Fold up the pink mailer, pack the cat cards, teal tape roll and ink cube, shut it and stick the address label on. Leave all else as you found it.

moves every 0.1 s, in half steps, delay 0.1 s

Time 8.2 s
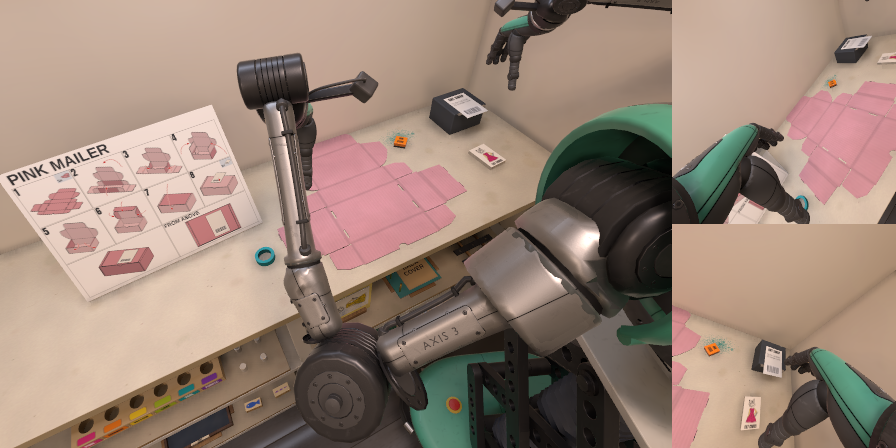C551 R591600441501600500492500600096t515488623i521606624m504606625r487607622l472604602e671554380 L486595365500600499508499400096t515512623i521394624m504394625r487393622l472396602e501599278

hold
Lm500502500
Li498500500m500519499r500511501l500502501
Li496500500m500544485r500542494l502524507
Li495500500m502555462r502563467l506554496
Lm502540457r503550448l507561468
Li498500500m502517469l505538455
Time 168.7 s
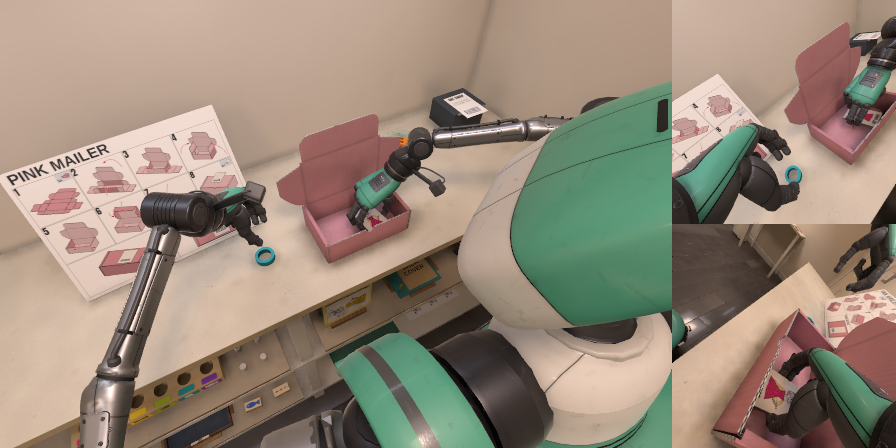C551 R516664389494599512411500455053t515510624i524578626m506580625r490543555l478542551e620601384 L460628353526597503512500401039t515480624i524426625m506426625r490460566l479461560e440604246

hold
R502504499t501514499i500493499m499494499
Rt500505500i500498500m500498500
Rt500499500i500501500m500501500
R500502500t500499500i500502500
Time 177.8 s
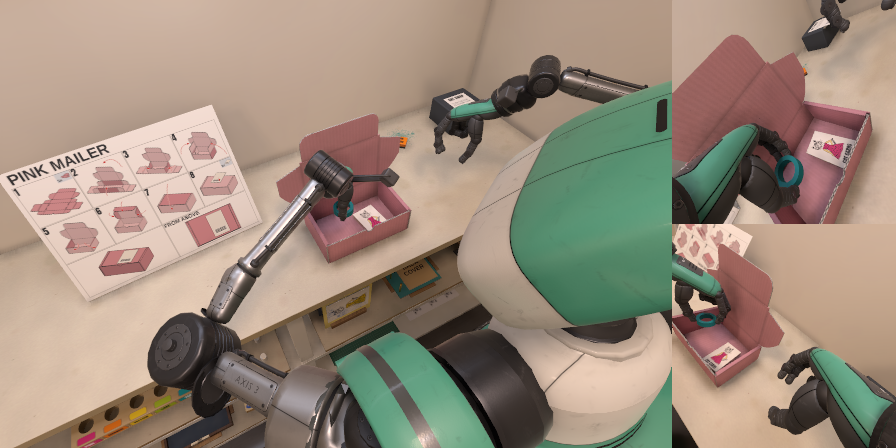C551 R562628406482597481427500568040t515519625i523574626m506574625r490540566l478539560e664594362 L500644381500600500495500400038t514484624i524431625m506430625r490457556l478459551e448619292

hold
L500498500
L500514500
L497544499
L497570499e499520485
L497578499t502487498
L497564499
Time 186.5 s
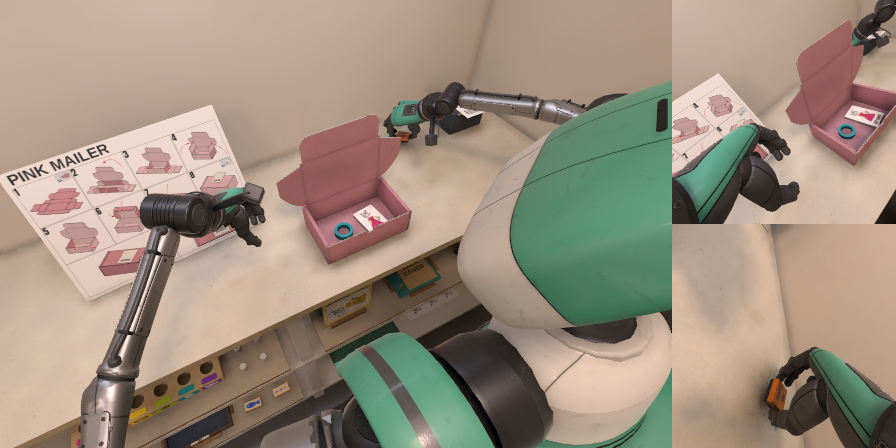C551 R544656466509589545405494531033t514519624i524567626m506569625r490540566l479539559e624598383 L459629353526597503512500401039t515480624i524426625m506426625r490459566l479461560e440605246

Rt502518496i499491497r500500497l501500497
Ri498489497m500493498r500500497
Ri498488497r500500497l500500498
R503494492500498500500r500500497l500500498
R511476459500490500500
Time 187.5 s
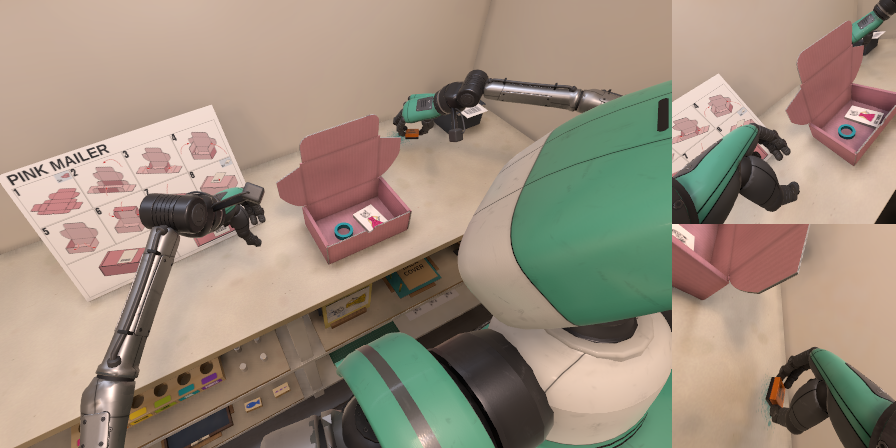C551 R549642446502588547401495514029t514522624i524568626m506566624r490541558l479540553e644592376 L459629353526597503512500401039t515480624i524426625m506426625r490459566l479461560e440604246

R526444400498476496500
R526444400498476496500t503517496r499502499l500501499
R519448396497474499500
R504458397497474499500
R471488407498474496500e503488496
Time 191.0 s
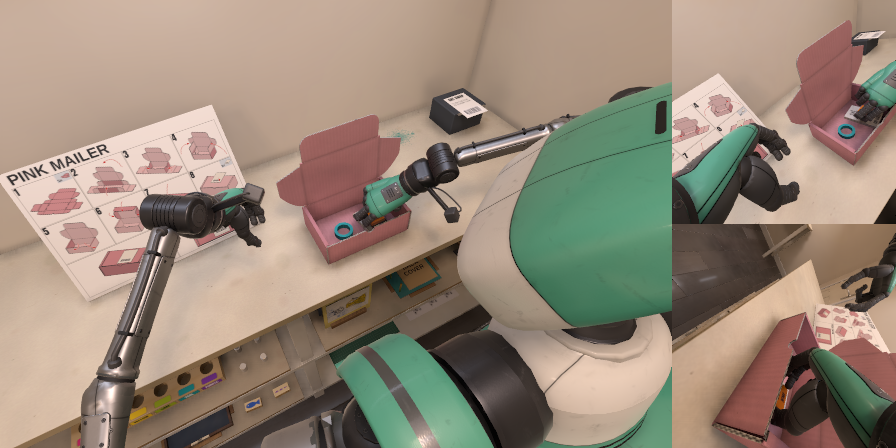C551 R517660388479589541411499455033t515519624i524568625m506566622r490543556l478542551e629596382 L459629353526597503512500401039t515480624i524426625m506426625r490459566l479461560e440605246

Rt500495500i500509500m500507501r500499501l500499501
Ri500512501m500508502r500499502l501497503
Rt500498500i500512500r500498506l500499504
R500496500t500501500i500510500m500504501r500499504l501498504 L503496505500498500500t500498500i500503500m500503500
R500456500i500505500l501499506 L511482539501490497500i500501500m500501500
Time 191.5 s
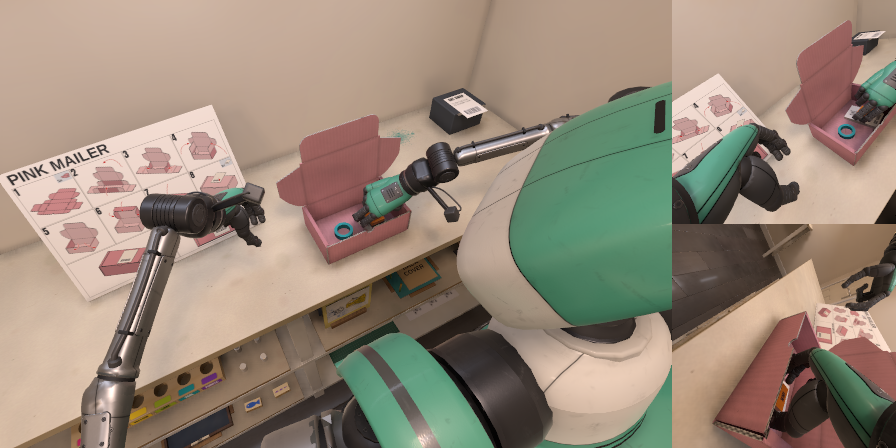C551 R517661388479589540411500455048t515515624i524579625m506576625r490541560l478540554e629596382 L459629353525597503512500401039t515480624i524426625m506426625r490459566l479461560e440605247

R501414502500502500500t500505500i500498500m500498500r500499506l501499505 L523466576499482494500t500492499i500504499m500504499r500500498l500500498e489522595
R508410507494512501500t500506500i500490500m500496500 L529456597498478492500t500497500i500502500m500502500r500501500l501500500
R518434513486524503500i500489500m500496500 L531456603499476494500t500496500i500503500m500503500r500500499l500500499
R522452518480530505500t499504500i500495500m500496500 L536468603501476493500t500501501i500500501m500501501r500500501l500500501
R523460520480532505500t500499500i500501500m501500500e528486488 L539480595502478495500t500497500i500502500m500502500r500499500l500501500
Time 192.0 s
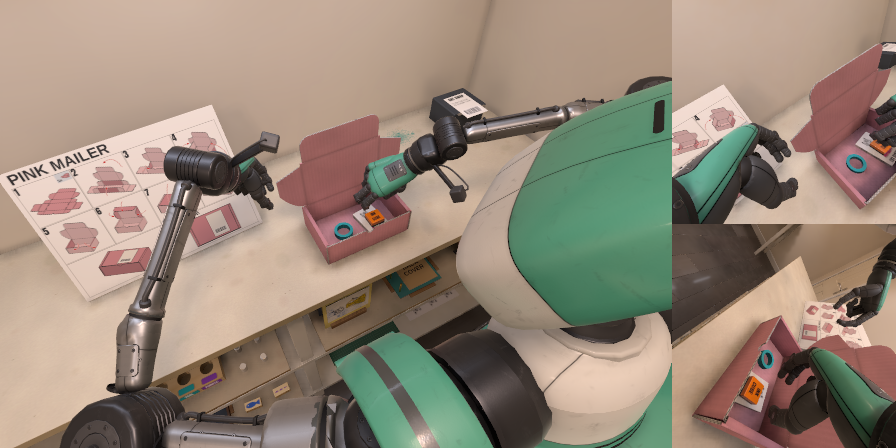C551 R520644390482591537406496466036t516521624i524572625m506573625r490540566l479539560e634590380 L465620374530595507528498404029t515475624i524430625m506430625r490460565l479461559e440609274

R525464519480532505500t500505500i500499500m500498500r500501499l500500499 L526490561501484497500t500502500i501500500m500499500r500500501l500500501
R525466519479534504500t500501500r500501500l501500500 Li500500499m500499500
R524466517479534504500t500504500i500498500m500498500 Li500499500m500499500
R522464518482532505500t500509498i499495499m500495499r500500498l500500498 L499500498
R523466520482532505500t500502500i500499500m501500500r500499500l499500500
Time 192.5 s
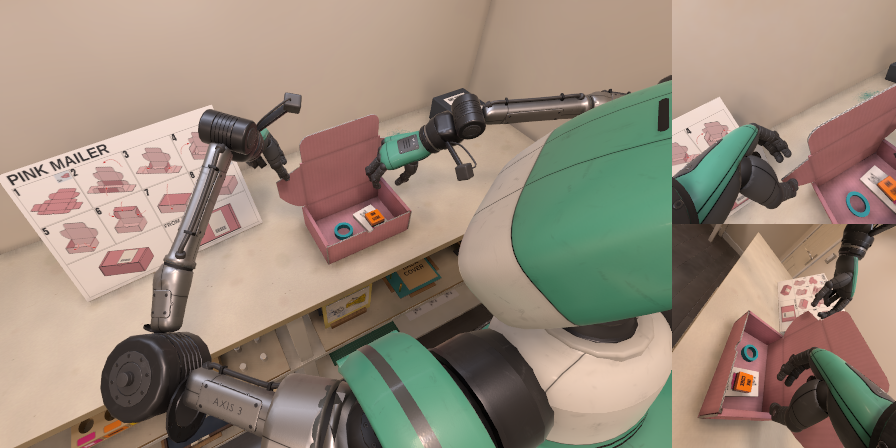C551 R526635394487596524401488496031t515525624i524571625m506570625r490541566l479539559e641588377 L469618384531595510537498407032t515477624i524430625m506430625r490460566l478461560e442609283

R524466521480532505500t500497500l500500501
R524464521480532505500m500502501r500500501
R519462520480532505500
R515462521479534504500e506484495
R513462522481532503500e503480492
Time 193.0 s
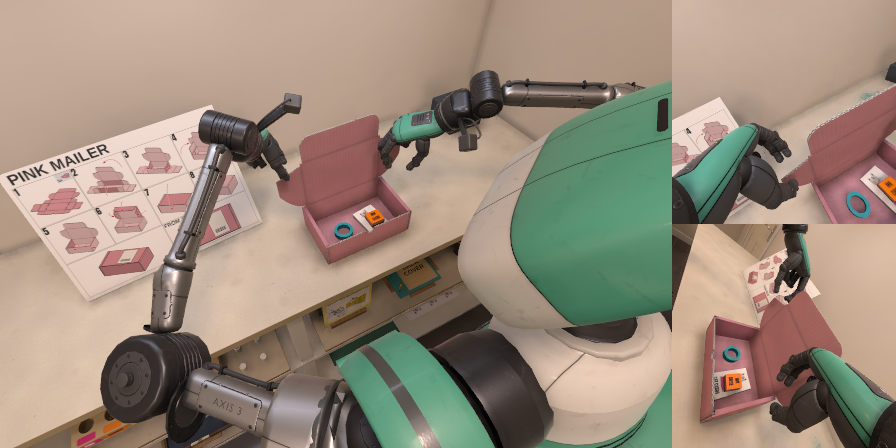C551 R532626399487599510405484527031t515524624i524570625m506570625r490540566l479539560e645586375 L469618385531595510537498407032t515477624i524430625m506430625r490460566l478461560e442609283

R513462521482532505500
R513462522480532505500
R512462523480532505500
R508466525479532504500
R500480527481532503500
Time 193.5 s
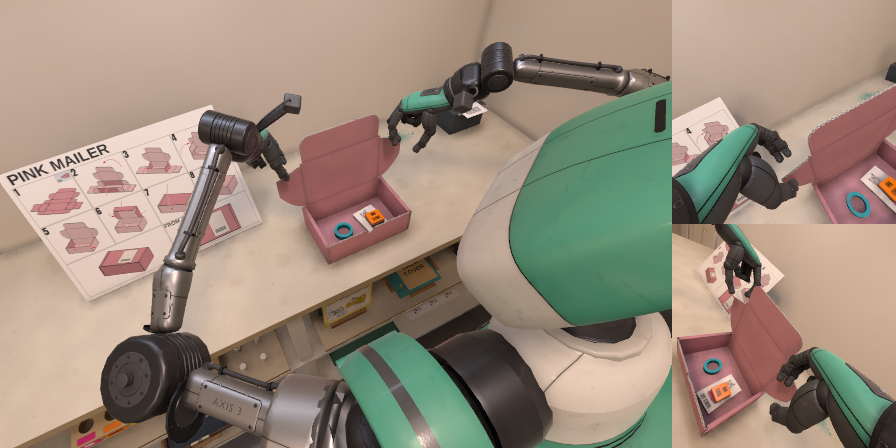C551 R535616405484599497418488556031t515523624i524570625m506570625r490540566l479539560e645583374 L469618385531595510537498407032t515477624i524430625m506430625r490460566l478461560e442609283

R492496533482534505500
R488508538482534505500
R483514538480532505500
R481514538480532505500
R482514536482530505500e473492509
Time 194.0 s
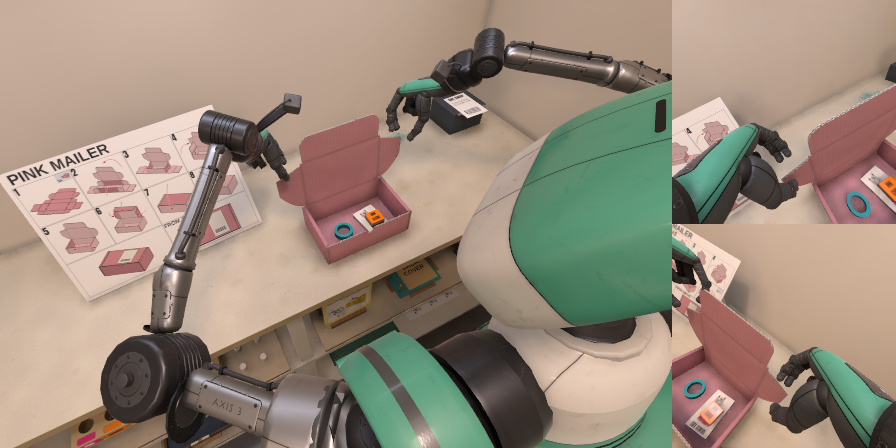C551 R532616413477596485438497578031t515523624i524570625m506570625r490540566l479539560e639582376 L469618385531595510537498407032t515477624i524430625m506430625r490460566l478461560e442609283

R489510523490520503500
hold
R500500500500502500500
hold
R499500498 L500502500
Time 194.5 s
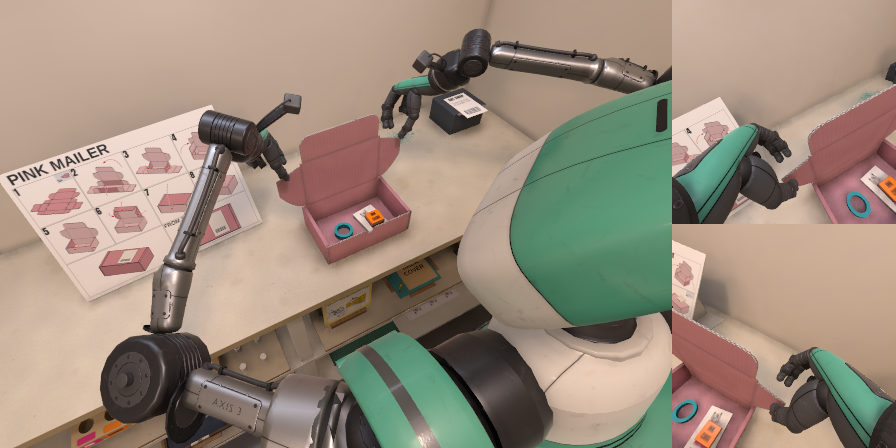C551 R530618417473594482448502586031t515523624i524570625m506570625r490540566l479539560e637581377 L469618385531595510537498407032t515477624i524430625m506430625r490460566l478461560e442609283

R501510497 L497510499
R503520496t500502500i500498500m500497500 L497520499t500498500i500503500m500503500
R503528496t500504500i500496500m500495500 L499526498t500496500i500505500m500505500
R500530500t500504500i500496500m500495500 L499530498t500496500i500505500m500505500
R500530500t500504500i500496500m500495500 L499530498t500496500i500505500m500505500
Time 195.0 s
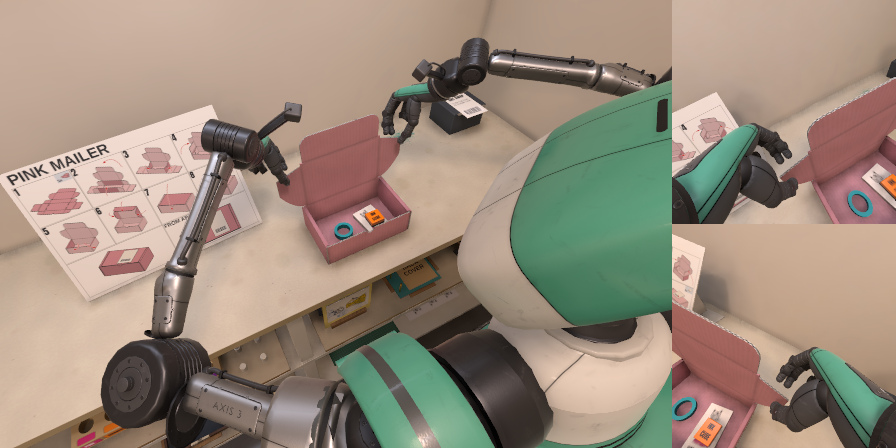C551 R530623417473595482448502585024t515527624i524566625m506566625r490540566l479539560e637583377 L469623384531595510537498407024t515473624i524434625m506434625r490460566l478461560e442611281

R500528500t500503500i500496500m500495500 L500528500t500497500i500505500m500505500
R502518499t500503500i500496500m500495500 L502516499t500497500i500505500m500505500
Rt500503500i500496500m500495500 Lt500497500i500506500m500505500
Rt500503500i500496500m500495500 Lt500496500i500506500m500505500
Rt500503500i500496500m500494500 Lt500496500i500506500m500505500
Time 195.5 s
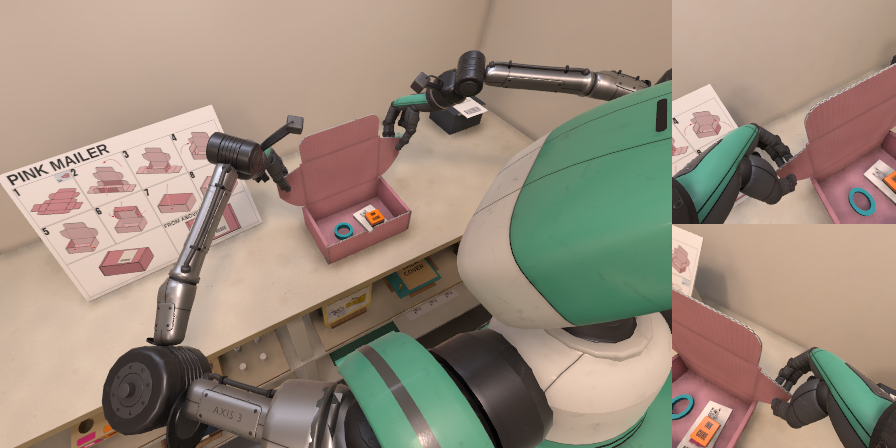C551 R530627417473595482448502585013t515531624i524560625m506558626r490540566l479539560e638584378 L469627384531595510537498407012t515469624i524442626m506442626r490460566l478461560e442613280

Rt500504500i500495500m500494499 L500500500t500496501i500506500m500506500
R499498498499502498500i500495500m500494499 L500500500500498500500t500496500i500506499m500506499
R501498497496514497500t499504500i500495500m500496500 L501500497496486497500t500495500m500504500
R502498495492528497500t499504500i500495500 L504498494493472495500t499494500m500502500
R503498492489536496500t500504500i500496500m500500499e488480499 L505496493490466494500t500493498i499503499m500502499r500500499l501500499e501500506
